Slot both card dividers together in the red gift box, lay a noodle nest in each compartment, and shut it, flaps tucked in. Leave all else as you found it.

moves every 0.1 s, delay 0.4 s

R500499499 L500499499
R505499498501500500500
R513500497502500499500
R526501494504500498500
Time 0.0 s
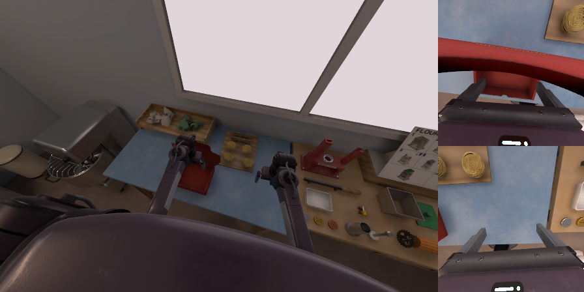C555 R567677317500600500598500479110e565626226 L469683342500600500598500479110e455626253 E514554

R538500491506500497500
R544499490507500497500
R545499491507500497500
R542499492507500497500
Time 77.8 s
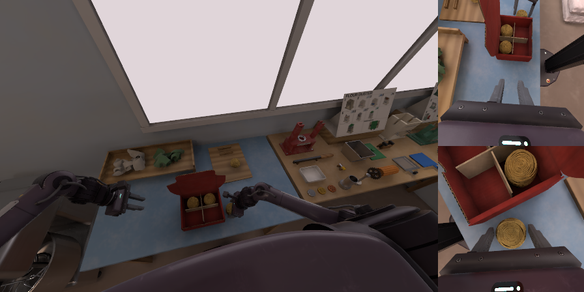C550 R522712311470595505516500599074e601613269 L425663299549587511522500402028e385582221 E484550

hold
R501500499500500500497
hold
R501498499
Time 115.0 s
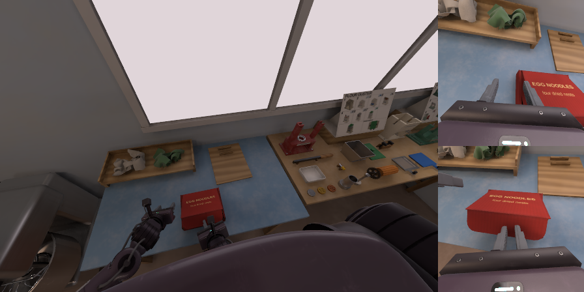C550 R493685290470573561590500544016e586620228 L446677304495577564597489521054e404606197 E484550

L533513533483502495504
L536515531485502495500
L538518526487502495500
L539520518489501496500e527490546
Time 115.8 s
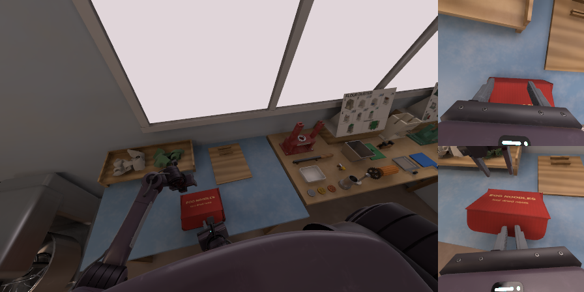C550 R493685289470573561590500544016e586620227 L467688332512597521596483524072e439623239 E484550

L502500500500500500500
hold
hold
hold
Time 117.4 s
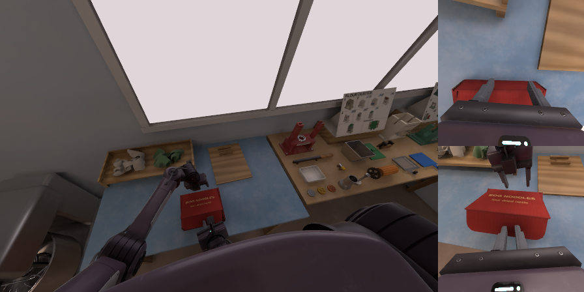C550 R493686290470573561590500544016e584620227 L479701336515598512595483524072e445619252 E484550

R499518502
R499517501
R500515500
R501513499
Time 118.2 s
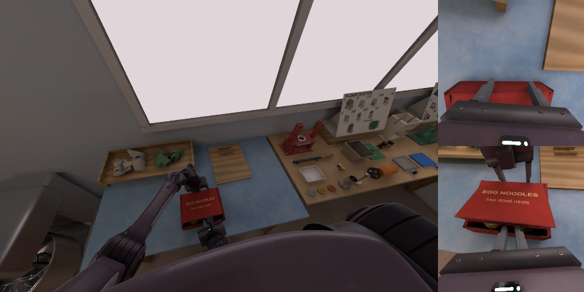C550 R492698293471573561590500543016e580622230 L479706335514598514596483523072e445619251 E484550

R501499497
R502498491
R503497486
R503495484
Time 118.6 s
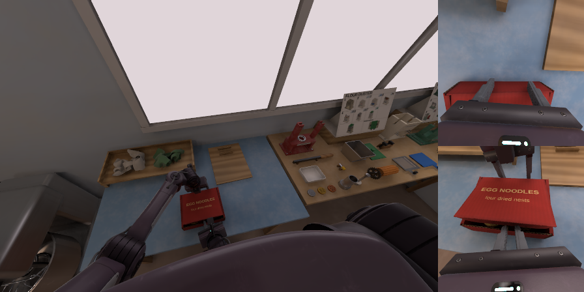C550 R492700292471573561590500543016e580622230 L479706335514598513596483523072e445619251 E484550

R503482487e508496496 L501503496
R500470496e509496498
R496473512e502500504
R492483527
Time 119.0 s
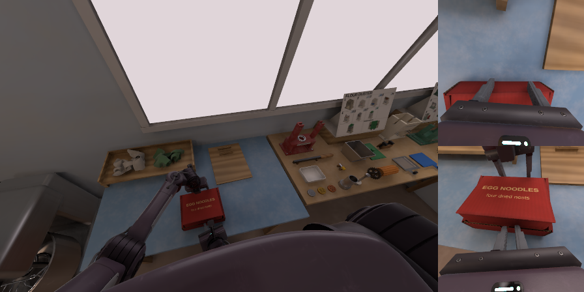C550 R493700289471573561590500543016e581621228 L480706334514598513596483523072e445619251 E484550

R491492532
R492500528500499500500
R496510515
R500517502
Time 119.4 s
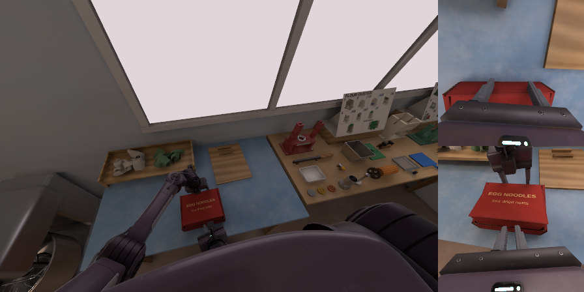C550 R493690288470573561590500543016e584620228 L479707334514598513596483523072e445619251 E484550

R501518496
R501518495
R501516497
R501514498
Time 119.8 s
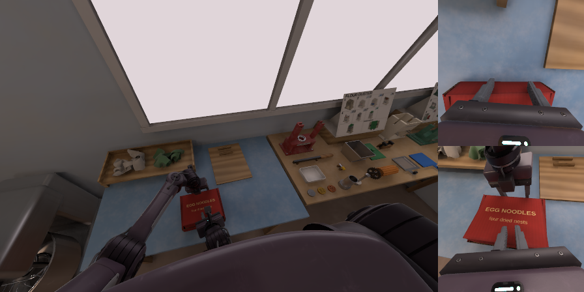C550 R489691299470573561590500544016e580623232 L480707334514598512596483523072e446619250 E484550

R501509498
hold
hold
R502489498500500500504 L500491501500499499500
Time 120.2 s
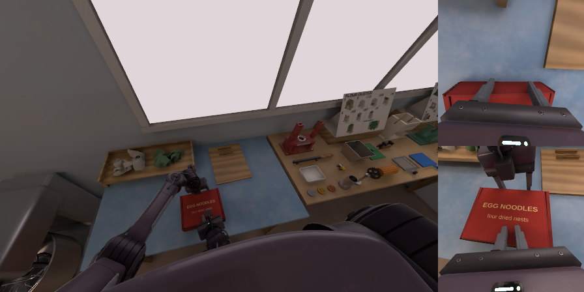C550 R490698298470573561590500544016e579623233 L480707334514598512596483523072e445619251 E484550

R505477495500500500528 L497480503500499498505
R513472483 L490470500502499498500
R523474471500500500540e529487488 L481465494503499499500
R528478465500500500540 L472465489504499498500
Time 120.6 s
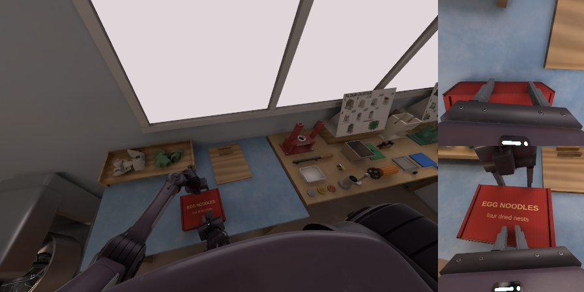C550 R490700298470573561590500544016e578624233 L480707334514598512596483523072e445619251 E484550

R528483467500500500540 L467469485505499498507
R521489476501500500529 L465474484506499498500e486505473
R512493484 L467477485505499498500e487503477
R505496493 L476483489503499499500
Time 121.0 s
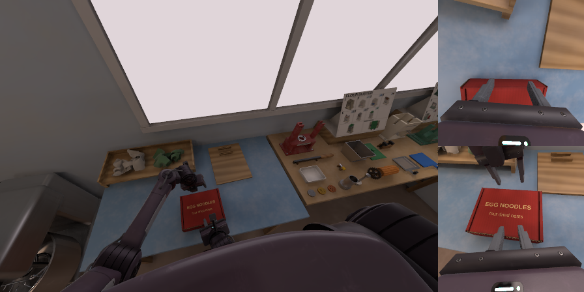C550 R496690291470573561590500544036e587619228 L475695333516598515595481524072e443621245 E484550

L486490493502499500500
R501500500500501500500 L494495497
L499498498500500500504
hold
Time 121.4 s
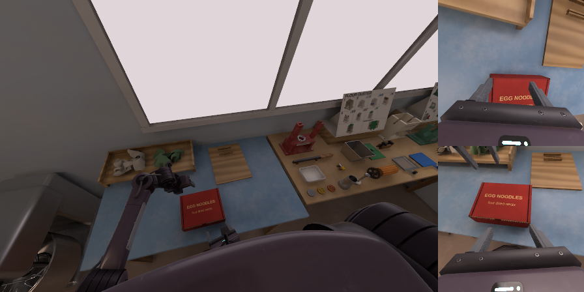C550 R505684281469573561590500545079e597613225 L461683327519595523594476524079e437624234 E484550

hold
hold
hold
L500500500500500500497
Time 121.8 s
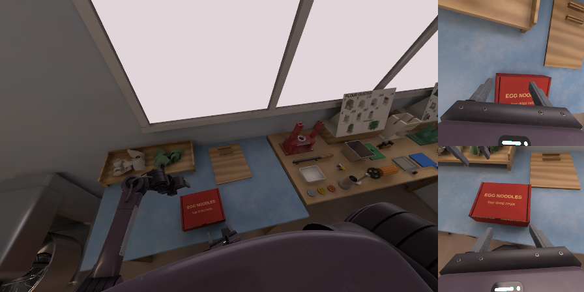C550 R506684281470573561590500544079e598613224 L457680325519595525594475524079e437625231 E484550

hold
L500499499
hold
hold
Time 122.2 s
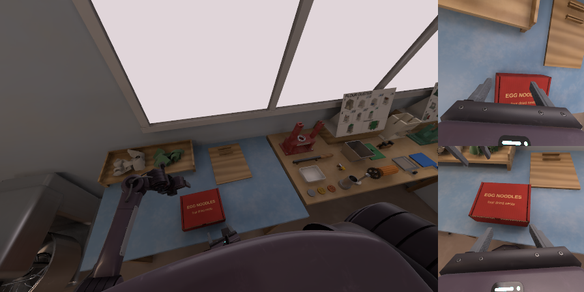C550 R506684281470573561590500544079e597613224 L457681325519595525594475524083e437625231 E484550

hold
hold
hold
hold
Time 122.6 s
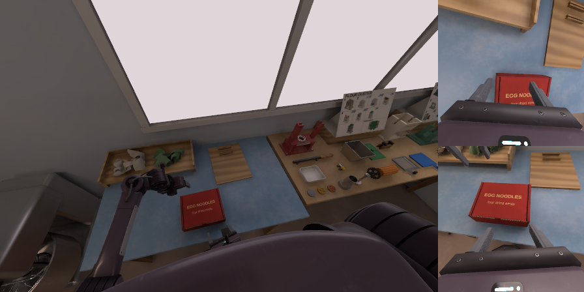C550 R506684281470573561590500544079e597613224 L457681325519595525594475524080e437625231 E484550

hold
hold
hold
hold
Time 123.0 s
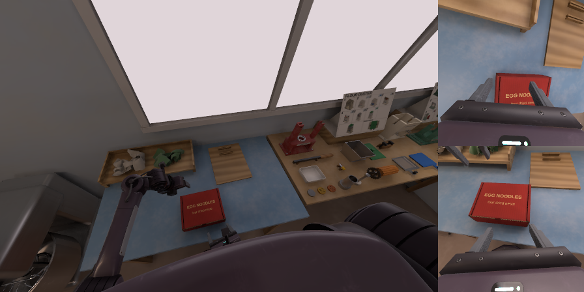C550 R506684281470573561590500544079e597613224 L457681325519595525594475524080e437625231 E484550

hold
hold
hold
hold
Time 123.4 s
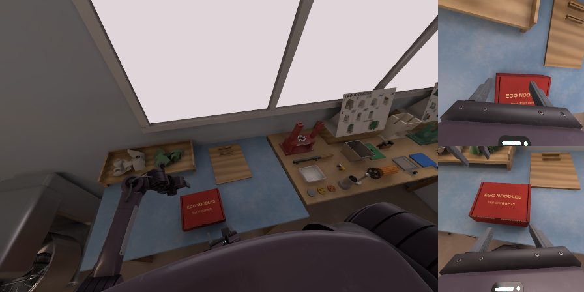C550 R506684281470573561590500544079e597613224 L457681325519595525594475524080e437625231 E484550

done
